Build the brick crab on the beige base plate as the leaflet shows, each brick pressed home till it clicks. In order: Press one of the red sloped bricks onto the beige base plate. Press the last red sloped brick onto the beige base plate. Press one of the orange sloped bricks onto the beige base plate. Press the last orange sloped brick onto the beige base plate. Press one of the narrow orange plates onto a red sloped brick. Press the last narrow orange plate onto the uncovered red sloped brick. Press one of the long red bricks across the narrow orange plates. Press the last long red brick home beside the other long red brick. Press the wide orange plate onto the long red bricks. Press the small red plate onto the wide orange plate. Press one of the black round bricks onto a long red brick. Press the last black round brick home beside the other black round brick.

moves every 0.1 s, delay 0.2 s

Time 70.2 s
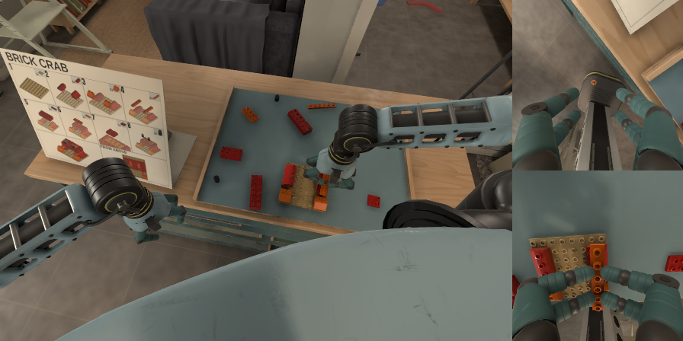C564 R541641311500600500596500472006t519489608i519511608m481511608r481489608e608555291 L440638285500600500580500559049t518533631i519467631m481467631r481533631e383586235 E481563

R500502498
hold
hold
hold
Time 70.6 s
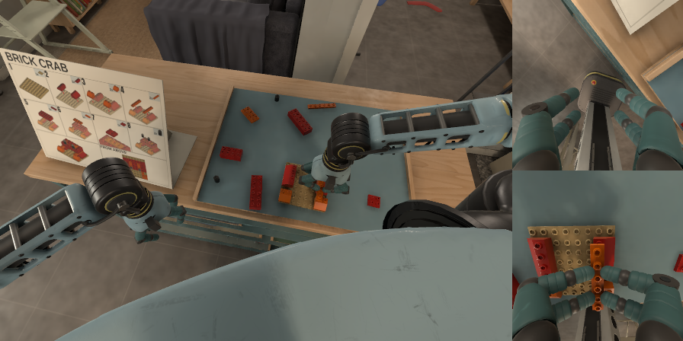C564 R539643310500600500597500475006t519489608i519511608m481511608r481489608e607556293 L440638285500600500580500559049t518533631i519467631m481467631r481533631e383586235 E481563

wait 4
R501500500
hold
hold
hold
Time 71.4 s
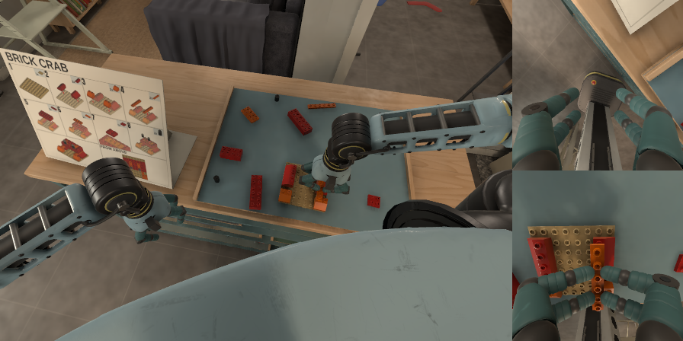C564 R539643310500600500597500475006t519489608i519511608m481511608r481489608e607556293 L440638285500600500580500559049t518533631i519467631m481467631r481533631e383586235 E481563

hold
R501502500
R503505501
R503507501
R502508500
R500506499
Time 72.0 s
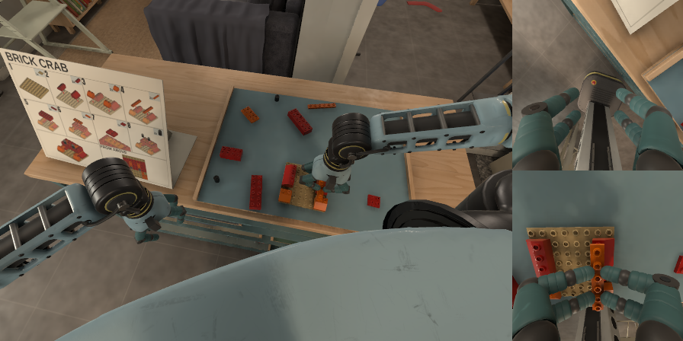C564 R540644310500600500597500475006t519489608i519511608m481511608r481489608e607556293 L440638285500600500580500559049t518533631i519467631m481467631r481533631e383586235 E481563

R499505499
R499502498
R499501497
R498501498
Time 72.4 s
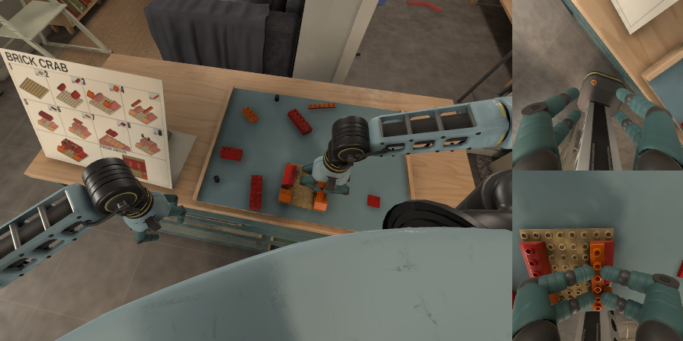C564 R540646310500600500597500475006t519489608i519511608m481511608r481489608e607557294 L440638285500600500580500559049t518533631i519467631m481467631r481533631e383586235 E481563

R498501500
R500500502
R502500502
R503500501
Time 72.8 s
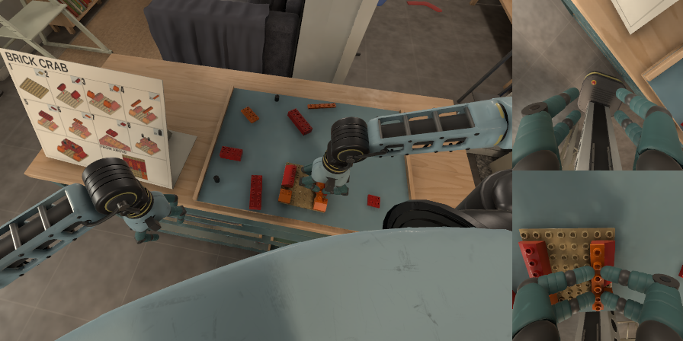C564 R540646310500600500597500475006t519489608i519511608m481511608r481489608e606557294 L440638285500600500580500559049t518533631i519467631m481467631r481533631e383586235 E481563

R503500498
R501501497
R499501497
R499505498
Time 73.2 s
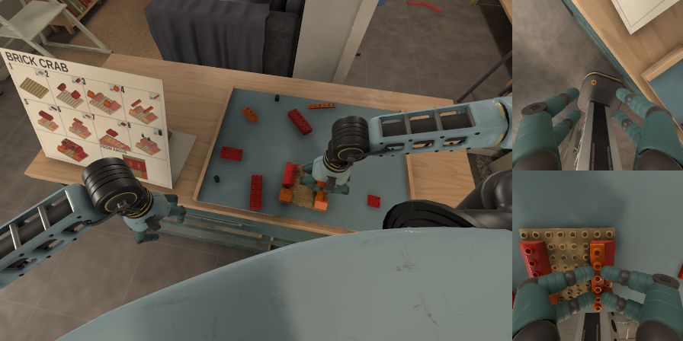C564 R541646311500600500597500475006t519489608i519511608m481511608r481489608e607557294 L440638285500600500580500559049t518533631i519467631m481467631r481533631e383586235 E481563

R499509499
R499513499
R499514499
R500513499
